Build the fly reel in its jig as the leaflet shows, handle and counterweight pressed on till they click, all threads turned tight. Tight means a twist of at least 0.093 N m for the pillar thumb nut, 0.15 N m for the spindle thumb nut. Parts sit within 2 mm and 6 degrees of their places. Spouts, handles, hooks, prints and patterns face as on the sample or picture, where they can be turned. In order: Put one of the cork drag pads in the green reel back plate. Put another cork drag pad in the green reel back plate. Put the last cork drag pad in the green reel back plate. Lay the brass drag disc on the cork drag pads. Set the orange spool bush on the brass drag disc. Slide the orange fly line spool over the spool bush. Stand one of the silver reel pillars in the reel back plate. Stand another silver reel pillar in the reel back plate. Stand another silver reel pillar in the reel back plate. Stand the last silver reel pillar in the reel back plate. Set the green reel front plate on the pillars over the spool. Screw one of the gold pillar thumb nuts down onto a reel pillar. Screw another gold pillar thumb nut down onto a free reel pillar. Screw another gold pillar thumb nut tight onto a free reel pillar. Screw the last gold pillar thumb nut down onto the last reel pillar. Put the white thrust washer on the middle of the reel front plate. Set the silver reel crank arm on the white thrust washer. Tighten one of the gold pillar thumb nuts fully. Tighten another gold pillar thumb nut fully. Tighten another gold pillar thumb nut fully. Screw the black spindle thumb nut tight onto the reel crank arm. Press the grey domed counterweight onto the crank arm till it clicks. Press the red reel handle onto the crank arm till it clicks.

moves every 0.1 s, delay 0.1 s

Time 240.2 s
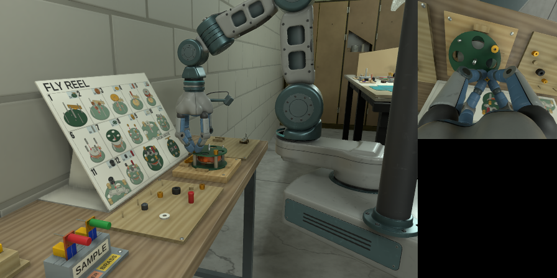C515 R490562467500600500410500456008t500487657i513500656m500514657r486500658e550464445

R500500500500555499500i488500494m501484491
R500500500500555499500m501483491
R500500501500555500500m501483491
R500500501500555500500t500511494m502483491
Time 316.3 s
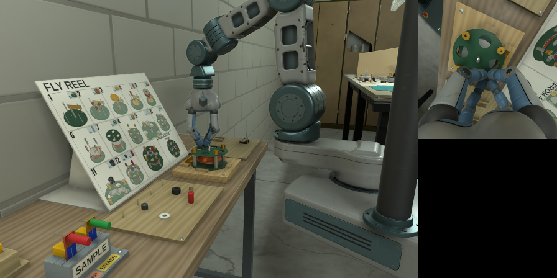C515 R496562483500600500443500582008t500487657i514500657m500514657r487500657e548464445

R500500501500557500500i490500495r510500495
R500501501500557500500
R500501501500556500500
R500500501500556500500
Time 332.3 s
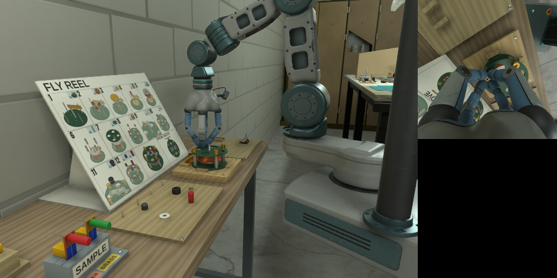C515 R495562483499600500474500403008t500487656i513500657m500513657r487500658e554464455

R500500500500555499500
R500500500500555499500
R500500500500554500500
R501500500500554500500
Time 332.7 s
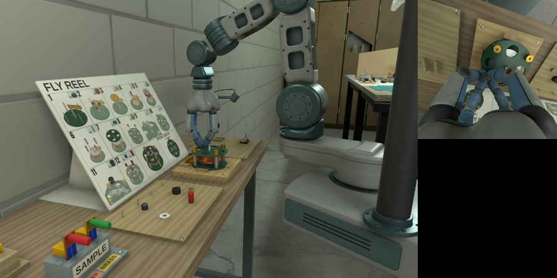C515 R495562483500600500413500451007t500487656i513500657m500513657r487500657e552464452

R500500500500555500500
R500500500500555500500
R500499500500555500500
R500500500500555500500
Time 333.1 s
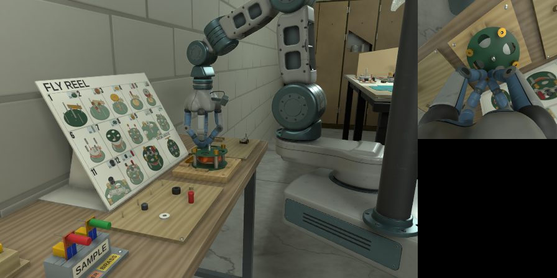C515 R495562483500600500404500529008t500487656i513500657m500513657r487500657e550464448

R500500500500555500500
R500499500500554500500
R500500500500554500500
R500500500500555500500
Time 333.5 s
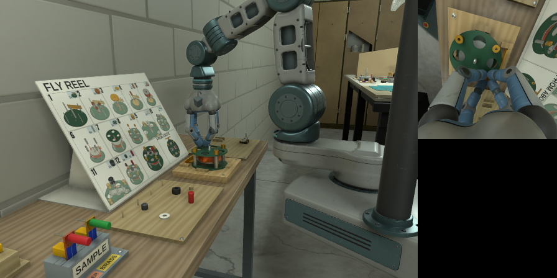C515 R495562483500600500454500589007t500487656i513500657m500513657r487500657e547464445

R500499500500555500500
R500499500500555500500
R500500500500555500500
R500500500500555500500
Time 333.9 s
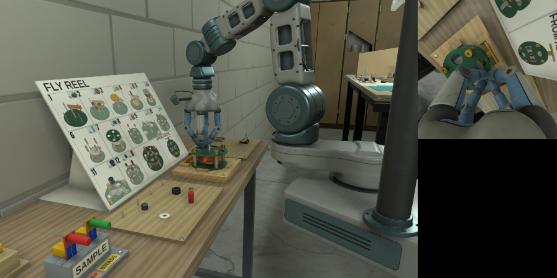C515 R495562483500600500533500594007t500487656i513500657m500513657r487500657e544464442

R500499500500555500500
R500499500500554500500
R500500500501554500500
R500499500501555500500
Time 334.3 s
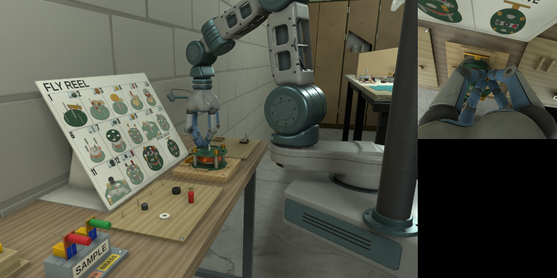C515 R495562483500600500591500543007t500487656i513500657m500513657r487500657e542464439

R500499500501555500500
R501500501500554500500
R501499500500547500500
R500499500500537500500
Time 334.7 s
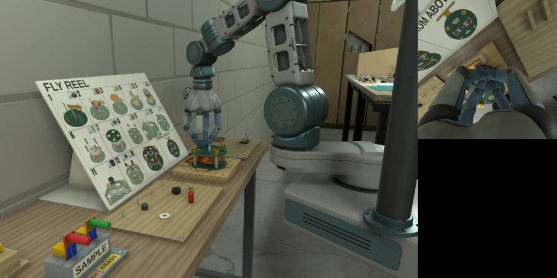C515 R496562483500600500595500468008t500487656i513500657m500513657r487500657e541465437

R500500500500522500500
hold
Rt500507497i488500494m499489494r513500493
Rt500505497i491500495m499491495r511500494
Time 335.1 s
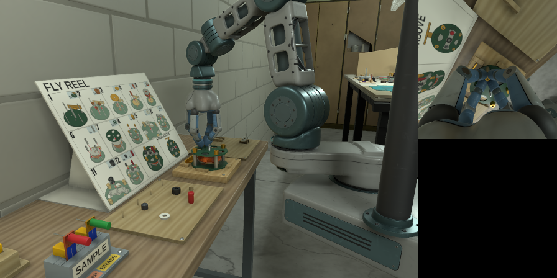C515 R496562483500600499587500450008t500486657i514500657m500513657r487500658e540465436

R500499500t500504498i493500496m499493497r508500496
R500499500501496500500t500501499i497500499m500498499r503500499
R500499500501491500500t500499500i501500500m500501500r499500500
R500499500500483500500t500497500i503500500m500503500r497500500
R500499501500473500500t500495500i505500500m500505500r495500500
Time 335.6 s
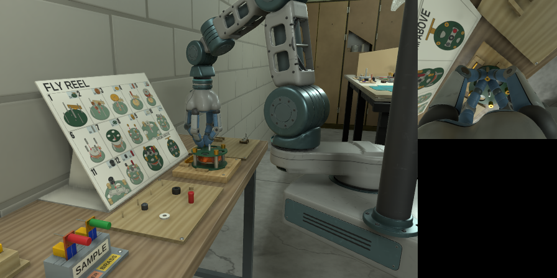C515 R495562483500600500593500462012t500485657i516500657m500515657r485500658e541465436

R501499501500461500500t500494500i506500500m500506500r492500499
R501500500500451500500r494500499
R500500500500447500500
R500500500500446500500t500499501r499500500
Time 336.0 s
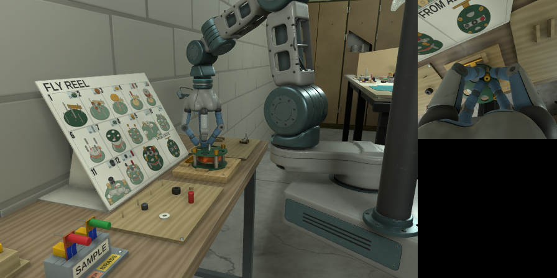C515 R496562483500600500596500527023t500479657i521500657m500521657r478500657e542464438

R500500500499446500500
R500500500499446500500
R500500500500446500500
R500500500500446500500
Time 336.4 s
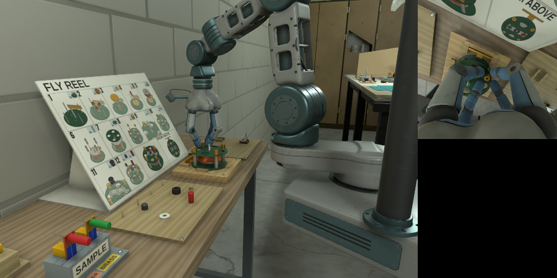C515 R495562483500600500548500588024t500478658i521500657m500521657r478500657e544464441

R500500500500446500500
R500500500500446500500e503500504
R501500500500446500500
R500500499500446500500
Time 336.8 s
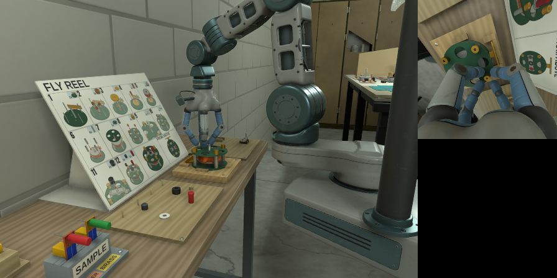C515 R495562483500600500471500596024t500478658i521500657m500521657r478500657e546464443

R500500501500446500500
R500500501500446500500
R500500500500446500500
R500500500500446500500
